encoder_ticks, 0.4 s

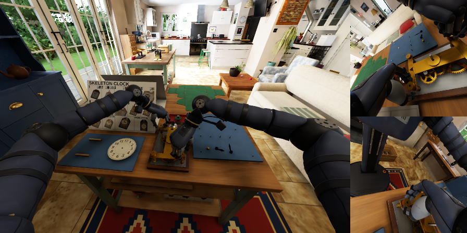R joints 90 25 -90 91 124 -77 -71, 438 -6 86, 1 -1 -100, -69 72 -1, 17, tips 15 31 124, 24 63 125, 6 62 125, -10 40 62, -21 40 56. L joints 83 35 -77 76 104 -67 -38, 613 116 86, -1 1 -100, -27 96 1, 27, tips 15 -26 124, 24 -68 125, 6 -68 125, -10 -40 60, -21 -39 54. Torso joints 574. Base. Camera 137 6 508, 80 5 -60, 6 -100 0
3072,2332,1026,3088,3460,1173,1239,17,15,31,124,24,63,125,6,62,125,-10,40,62,-21,40,56,2988,2446,1168,2908,3226,1284,1618,27,15,-26,124,24,-68,125,6,-68,125,-10,-40,60,-21,-39,54,574,0,0,2048

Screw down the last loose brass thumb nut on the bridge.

3154,2441,923,3276,3309,1475,1724,2,16,43,121,23,56,123,6,57,124,-10,41,58,-21,41,53,3033,2503,1079,3114,2890,1380,2310,29,15,-26,124,24,-68,125,7,-69,125,-10,-42,64,-21,-39,57,575,0,0,2048
